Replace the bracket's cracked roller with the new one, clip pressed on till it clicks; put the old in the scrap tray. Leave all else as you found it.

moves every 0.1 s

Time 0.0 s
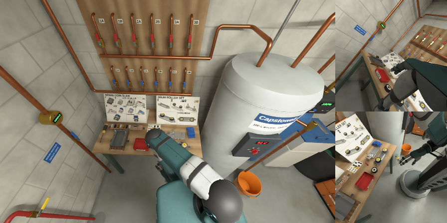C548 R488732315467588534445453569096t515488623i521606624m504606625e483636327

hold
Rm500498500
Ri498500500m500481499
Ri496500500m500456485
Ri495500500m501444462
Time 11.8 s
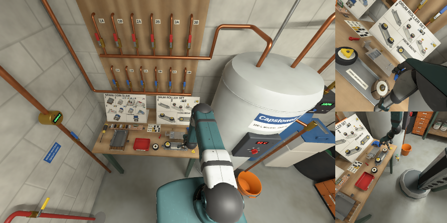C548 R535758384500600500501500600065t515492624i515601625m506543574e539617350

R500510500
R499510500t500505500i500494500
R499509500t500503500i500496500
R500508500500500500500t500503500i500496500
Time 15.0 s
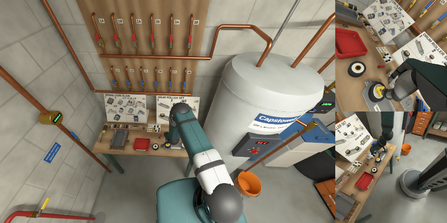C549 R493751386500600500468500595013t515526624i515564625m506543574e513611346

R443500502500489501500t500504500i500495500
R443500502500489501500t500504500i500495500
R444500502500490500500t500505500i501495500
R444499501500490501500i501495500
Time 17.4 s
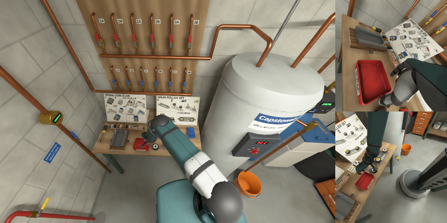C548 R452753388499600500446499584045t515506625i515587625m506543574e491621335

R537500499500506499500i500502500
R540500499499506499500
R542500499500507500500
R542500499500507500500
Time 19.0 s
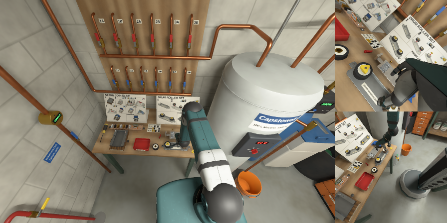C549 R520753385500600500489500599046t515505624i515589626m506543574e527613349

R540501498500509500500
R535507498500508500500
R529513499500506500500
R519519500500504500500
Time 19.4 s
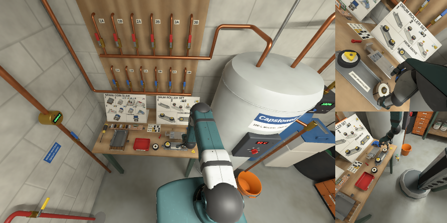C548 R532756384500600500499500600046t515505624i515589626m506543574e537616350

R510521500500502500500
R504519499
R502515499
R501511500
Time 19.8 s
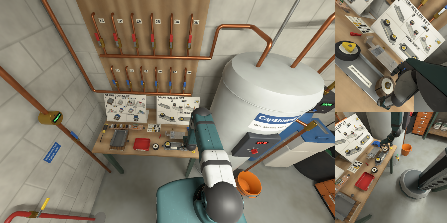C548 R535765384500600500501500600046t515505624i515589626m506543574e539623349

R501508500
R500504500
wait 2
R500500500
Rt500506500i500497500
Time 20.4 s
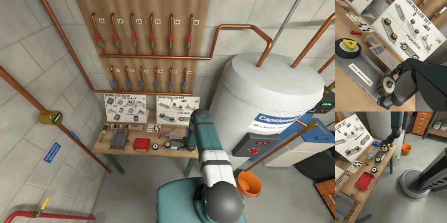C548 R535766384500600500501500600046t515505624i515589626m506543574e539626349

hold
Ri500496500
Rt500505500i500496500
Rt500504500i500496500
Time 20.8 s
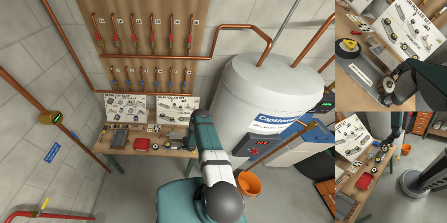C548 R535766384500600500501500600038t515511624i515585626m506543574e539626349

Ri500496500
Rt500498500i500496500
Ri500496500
Rt500500501i500499500
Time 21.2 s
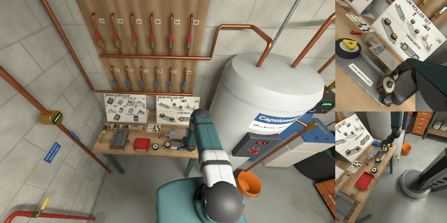C549 R535766384500600500501500600036t515511624i515581626m506543574e539626349

Rt500510499i500492499m500500499
Rt501520498i501483498m500500497
Rt501525495i502477495
Rt501523496m500500497
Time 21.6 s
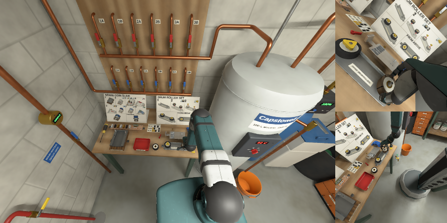C549 R535766384500600500501500600032t515514624i515579625m506544572e539626349

Rt501525495i503475494m500500497
R500498500i503475495m500500497
R500492500m500500497
R500485500m500500497
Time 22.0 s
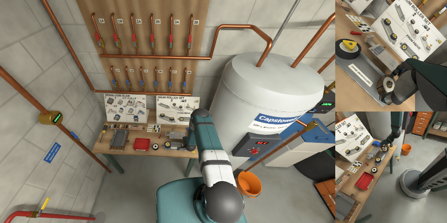C549 R535765384500600500501500600032t515514624i515579625m506544568e538624349

R500479500
R500477500m500500497
R500479500
R500485500
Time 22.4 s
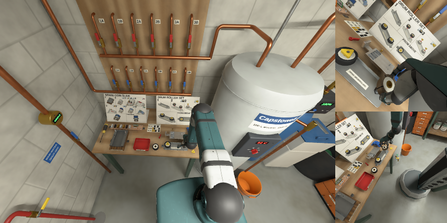C548 R535757384500600500501500600032t515514624i515579625m506544566e538616350

R500492500m500501498
hold
hold
hold
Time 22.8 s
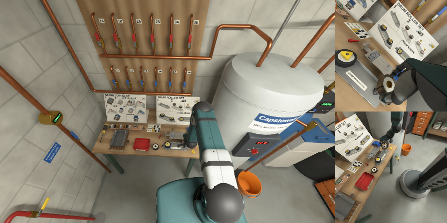C549 R535754384500600500501500600033t515514624i515579625m506545563e538614350

R492495501500498500500
R483491501500496500500
R476491501500494500500
R470494501500493500500
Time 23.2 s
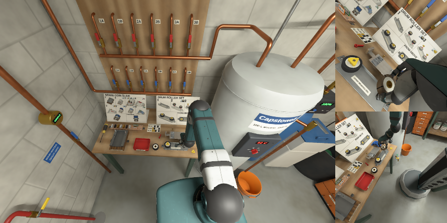C548 R529752385500600500496500600033t515514624i515579625m506545563e534611349

R462497502500491500500
R454498502500489500500
R448499502500488500500
R446499502500488500500
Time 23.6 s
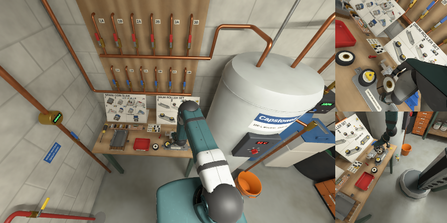C549 R511751385500600500481500598033t515514624i515579625m506545563e522611348

R445500502500489501500
R445500502500489501500
R444500501500489500500
R444500501500489500500
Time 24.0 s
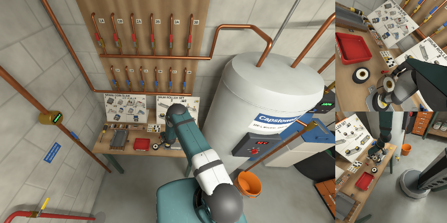C549 R486751387500600500463500593032t515514624i515579625m506545563e509612344

R444500502500490501500
R445499502500490501500
R445499502500490500500
R445499501500491500500
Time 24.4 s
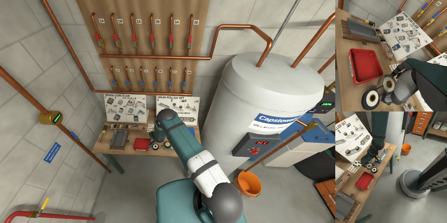C549 R464751388501600500450501587032t515514624i515579625m506545563e497615339

R445499501500491501500
R446500501500492501500
R452507501500493501500
R461513501500494501500
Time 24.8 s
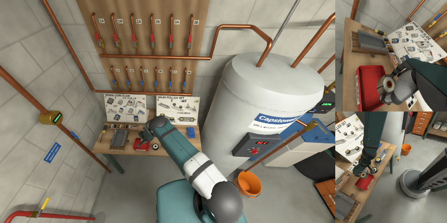C548 R443753389500600499441501581032t515514624i515579625m506545563e489621334

R476517500
R490516500
R497510499
hold
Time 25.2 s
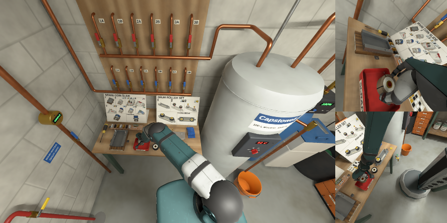C549 R438758389500600499440501580032t515514624i515579625m506545563e487630332

hold
hold
R502509499501499500500
R502517498
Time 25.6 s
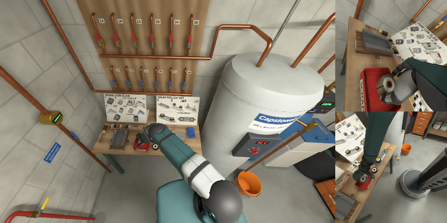C548 R439761388500600500439500579032t515514624i515579625m506545563e487632331

R502522498500500500500
R500522500
R501519500
R501513500
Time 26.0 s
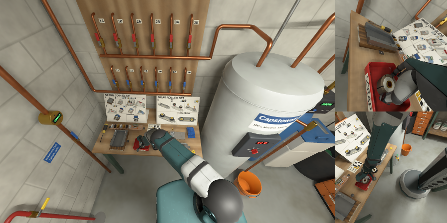C549 R439769388500600500439500580032t515514624i515579625m506545563e489642329

R500506500
R500502500
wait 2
Rt501519497i502481497
Rt500506499i500494499
Rt500499500i500501500
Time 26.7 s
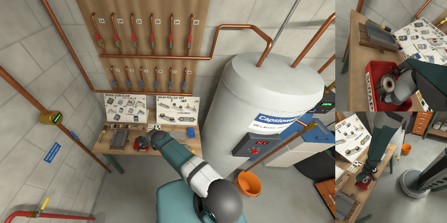C549 R439770388500600500439500580033t515514624i516579625m506545563e489644329

Rt500497500i500503500
R500499500t500495500i500505500
R500498500t500494500i500506500m500499505
R500490500t500496500i500504500m500500506
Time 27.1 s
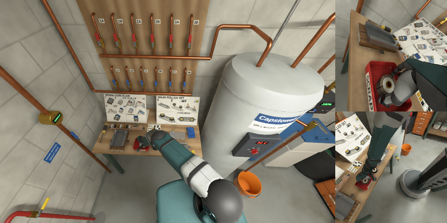C549 R439770388500600500439500580040t515509624i515584625m506544564e489644329

R500481500t500499500i500501500m500500506
R502471500m500500506
R506468499m500499505
R517472498500502500500
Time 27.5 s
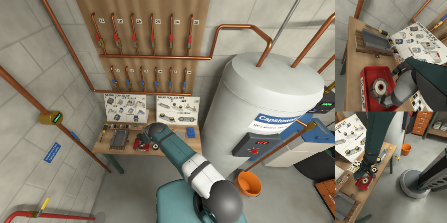C548 R440758388500600501440499580042t515508624i515585625m506543573e487631332

R530481495499504500500m500500502
R542490493499506500500
R548497492499507500500
R551502492500507500500
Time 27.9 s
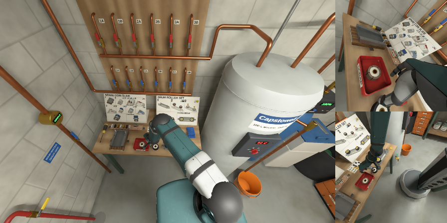C548 R458754385499600500447500585042t515508624i515585625m506544574e492620336

R548506493500507499500
R537515495500506499500
R525524497499504500500
R513525499
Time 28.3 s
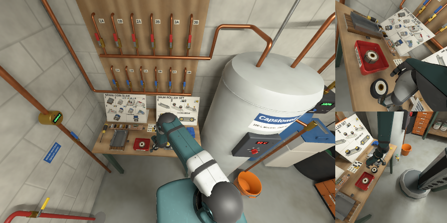C549 R471761383500600500454500589042t515508624i515585625m506544574e498622340

R505520500
R502511500500500500500
hold
hold
hold
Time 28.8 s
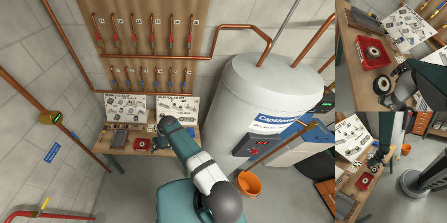C548 R472765383500600500454500589042t515508624i515585625m506544574e499627340

R496503502500499500500t500497500i500503500
R493506503
R494510503500499500500i500503500
R497511501
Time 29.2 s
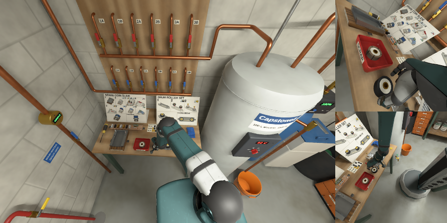C548 R470768384500600500453500588045t515506624i515588625m506544574e498630339

R499510500
R499507500
R500504500
R500502500
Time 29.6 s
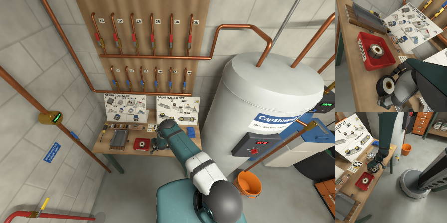C549 R470771384500600500453500588046t515505624i515589625m506544574e498634338

hold
hold
Rt500505500i500495500
hold
Rt500505500i500495500
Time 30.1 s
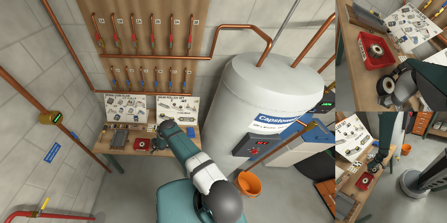C548 R470771384500600500453500588043t515507624i515586625m506544574e499634338

Rt500504500i500495500
Rt500504500i500495500
Rt500504500i500495500
Rt500499500i500495500
Rt501507500i501492500m500500499
Rt501516498i501484498m500500497
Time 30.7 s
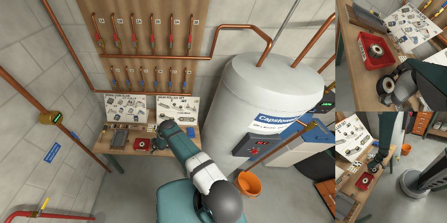C549 R470771384500600500453500588036t515511624i515579626m506544574e499634338

Rt502526496i502478496
Rm500500497
Rt502526495i503475494m500500497
R500498500m500500497
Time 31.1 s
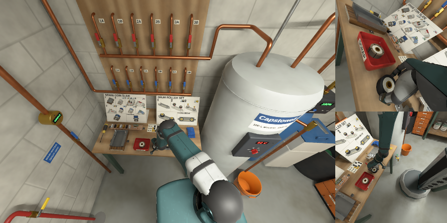C549 R470771384500600500453500588033t515513624i515578626m506544570e499634338

R500489500m500500497
R500478500m500500497
R502466500
R506459500500501500500m500500497
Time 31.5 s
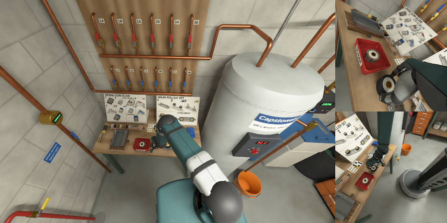C549 R470761384500600500453500588033t515513624i516578626m506544566e498625339

R518464500500503500500
R533475500500506500500
R545487501500509500500m500501498
R551495502500510500500
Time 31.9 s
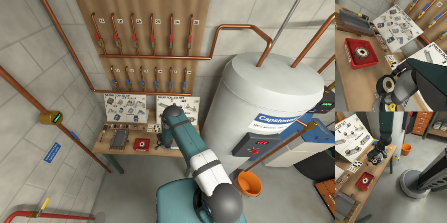C548 R482752384500600501460499592033t515513624i516578626m506544564e504613343

R555500502499511500500
R556501501499512500500
R556500501500512500500
R557500501500512500500
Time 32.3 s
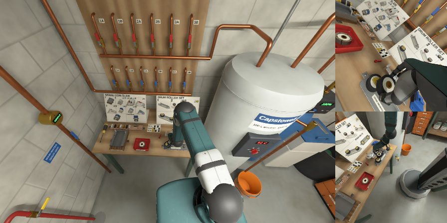C549 R507751384500600500478500598033t515513624i516578626m506545563e517611347

R557500501500512499500
R556500502500512499500
R552502501500512500500
R545504501500511500500
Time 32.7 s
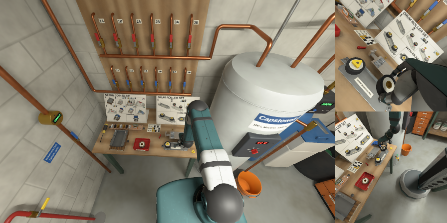C549 R528752384500600500496500600033t515513624i516578626m506545563e532611349

R531508501500507500500
R519511501500503499500
R509508500500501499500
R504503500
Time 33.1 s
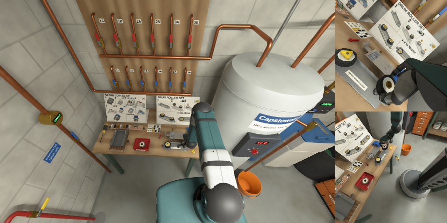C549 R535756385500600500500500600033t515513624i516578626m506545563e538615349

hold
hold
R500503499
R500507499
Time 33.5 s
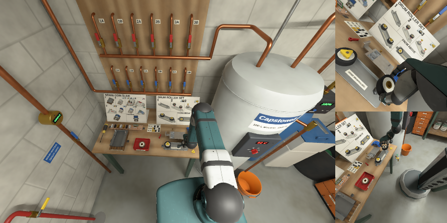C549 R535757384500600500500500600033t515513624i516578626m506545563e539616350

R500509499
R500509500
R500509500
R500510500
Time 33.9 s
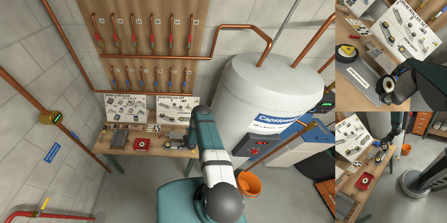C549 R535760384500600500500500600033t515513624i516578626m506545563e539619350

R500511500
R500512500
R500511500
R500509500
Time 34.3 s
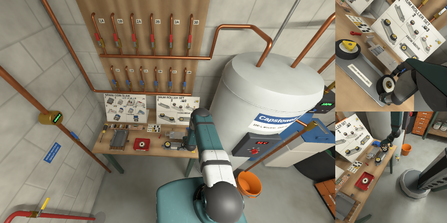C549 R535765384500600500500500600033t515513624i516578626m506545563e539624349

R500505500
hold
hold
Rt501519497i501481496
Rt500507499i500494499
